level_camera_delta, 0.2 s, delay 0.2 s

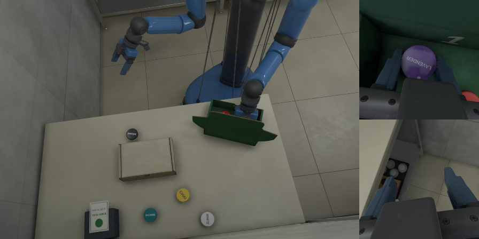R -352 1003 711, -56 75 -36, -54 0 84, 80. L 206 1135 415, -15 83 -54, -96 0 27, 54. Base. Camera 1159, -6 92 39, 100 7 0

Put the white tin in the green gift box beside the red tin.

R500500500 L500501500500500500512 B500500500
